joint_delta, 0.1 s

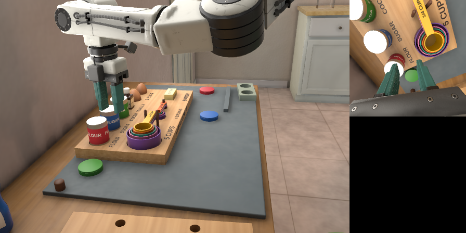R joints -62 64 84 84 -64 -93 -93, 819 135 142, 0 -1 -100, -96 28 0, 38. Torso joints 526. Base. Camera 502 810 436, 20 -89 -41, -98 -20 -4

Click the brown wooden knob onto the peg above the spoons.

R496518492418491527620500 B500500500
